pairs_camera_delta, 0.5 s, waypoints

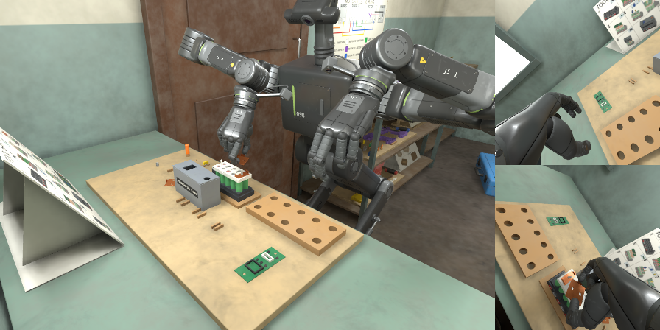R -19 -14 830, -2 83 56, -40 51 -76, 21, tips 16 22 107, 17 70 108, 6 45 63, -10 42 56, -22 41 51. L 158 4 582, 1 90 43, 74 -29 60, 53, tips 15 -12 125, 24 -81 126, 6 -81 125, -10 -40 66, -21 -39 59. Base. Camera 468, -1 -90 -43

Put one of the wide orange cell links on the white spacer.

R: position x=-16 y=+2 z=-7 rotation rx=+2.2 ry=+19.5 rz=+8.7 grip=-15 thumb thumb_x=+0 thumb_y=+6 thumb_z=-2 index index_x=+1 index_y=-8 index_z=-3 middle middle_x=+0 middle_y=+0 middle_z=+0 ring ring_x=+0 ring_y=+0 ring_z=+0 little little_x=+0 little_y=+0 little_z=+0 | L: position x=+0 y=+0 z=+0 grip=+1 thumb thumb_x=+0 thumb_y=+0 thumb_z=+0 index index_x=+0 index_y=+0 index_z=+0 middle middle_x=+0 middle_y=+0 middle_z=+0 ring ring_x=+0 ring_y=+0 ring_z=+0 little little_x=+0 little_y=+0 little_z=+0 | base forward=+0 left=+0 turn_left=+0.0
